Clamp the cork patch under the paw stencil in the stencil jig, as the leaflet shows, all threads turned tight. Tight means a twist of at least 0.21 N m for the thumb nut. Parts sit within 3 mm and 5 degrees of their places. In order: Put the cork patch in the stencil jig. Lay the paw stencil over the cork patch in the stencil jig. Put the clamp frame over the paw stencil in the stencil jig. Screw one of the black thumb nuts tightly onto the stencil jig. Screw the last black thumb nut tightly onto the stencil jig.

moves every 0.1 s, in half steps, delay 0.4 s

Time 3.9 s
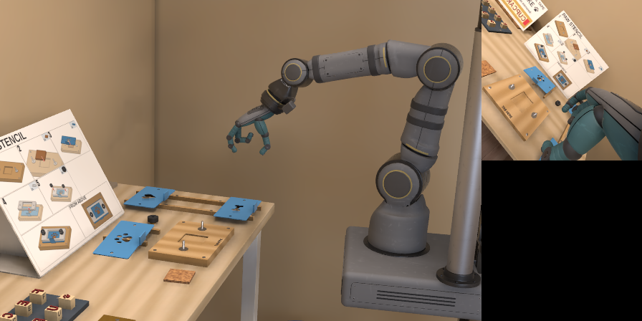C516 R504621675501600500401501517039t513504598i513574598m505536562e603559650

R430566389
R428566387499500502500
R430566389
R432570396
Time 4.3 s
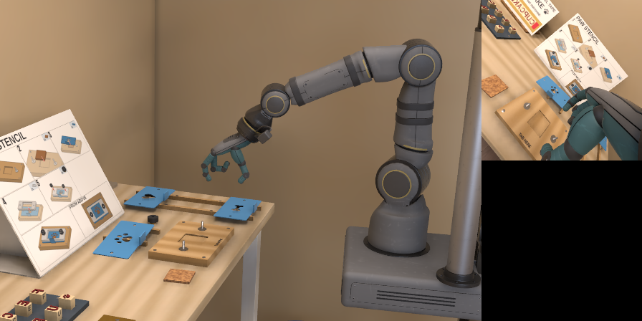C516 R491633655501600500401501517041t513503597i512575599m505537562e590558653

R440576408
R455580432
R473578458
R486566483
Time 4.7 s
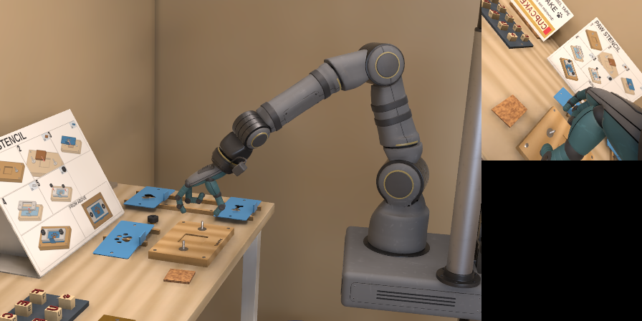C516 R478645634501600500401501517041t513503597i512575599m505537562e570563659

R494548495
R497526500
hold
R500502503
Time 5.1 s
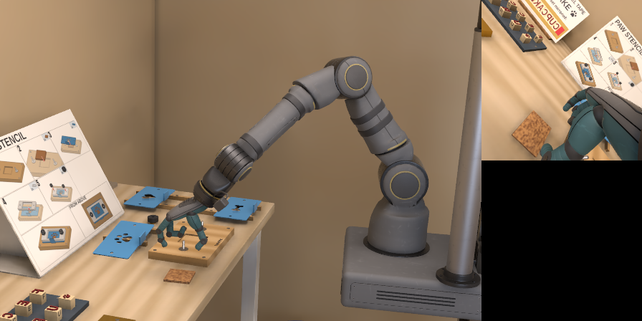C516 R472659624501600500401501517041t513503597i512575599m505537562e556570655

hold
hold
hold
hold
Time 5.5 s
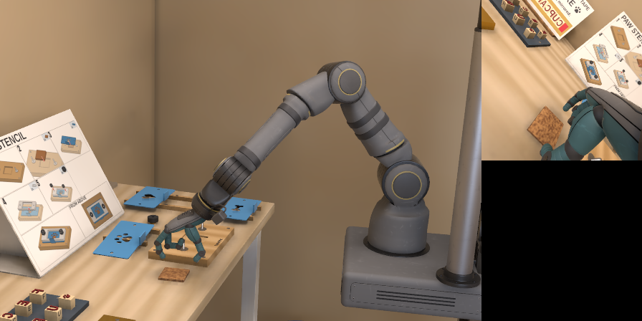C516 R472663624500600500401500517041t513503597i512575599m505537562e554571654

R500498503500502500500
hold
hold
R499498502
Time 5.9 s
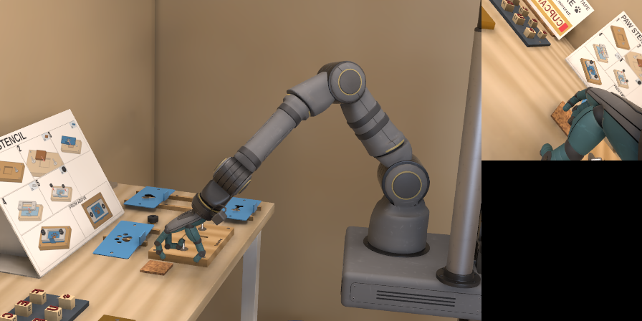C516 R472663624500600500401500517041t513503597i512575599m505537562e554571654

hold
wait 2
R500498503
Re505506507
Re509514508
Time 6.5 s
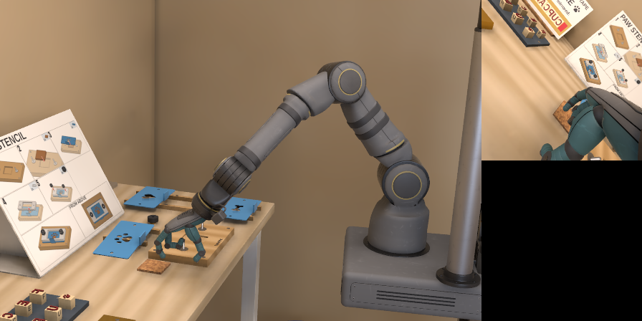C516 R472662625500600500402500518041t513503597i512575599m505537562e554571654

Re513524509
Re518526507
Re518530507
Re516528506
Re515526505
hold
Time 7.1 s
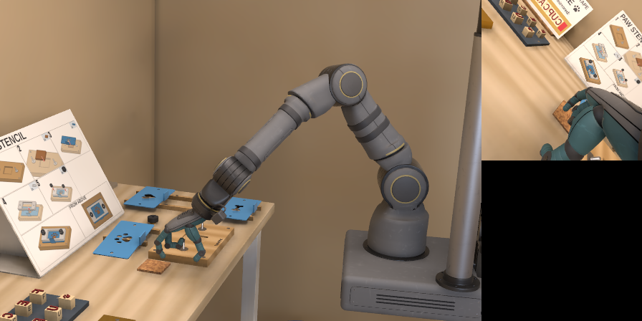C516 R472662625500600500402500518041t513503597i512575599m505537562e556574656

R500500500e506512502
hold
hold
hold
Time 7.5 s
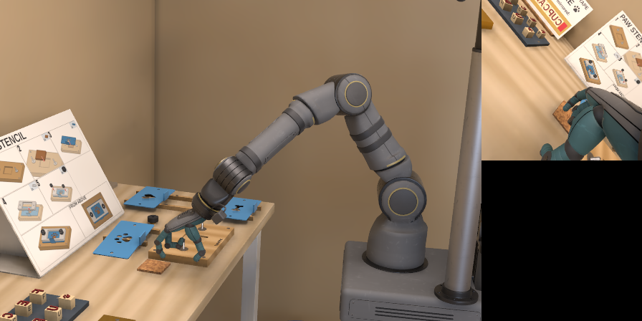C516 R472662625500600500402500518041t513503597i512575599m505537562e559578656

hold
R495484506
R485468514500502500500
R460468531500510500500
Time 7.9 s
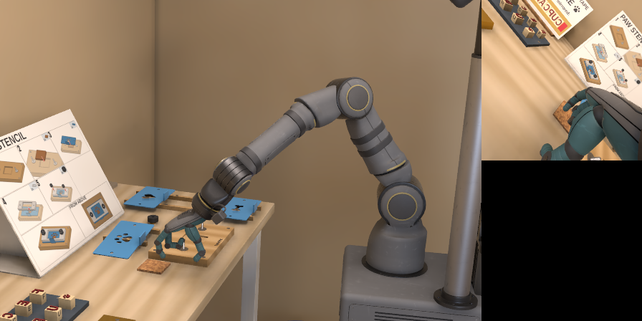C516 R472662625500600500402500518041t513503597i512575599m505537562e559580657

R437486546500516500500
R429504552500518500500
R438512547500516500500
R461520533
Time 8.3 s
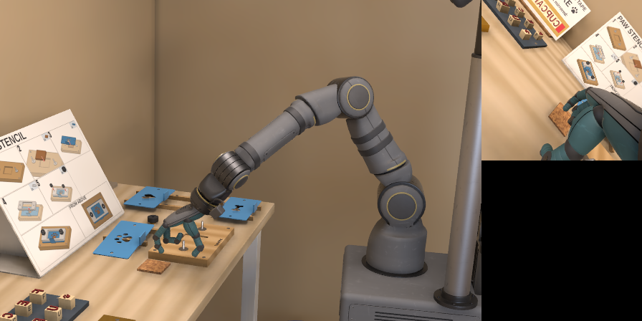C516 R469658627500600500402500519041t513503597i512575599m505537562e559580658

R481524516
R495518506
R499508502
hold
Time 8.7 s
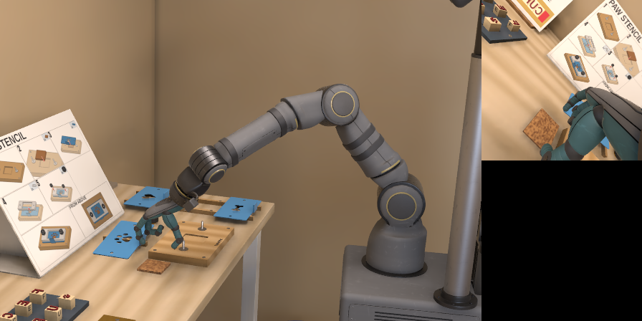C516 R458660635501600500404501529041t513503597i512575599m505537562e551585659

hold
hold
R500516500
R501532498
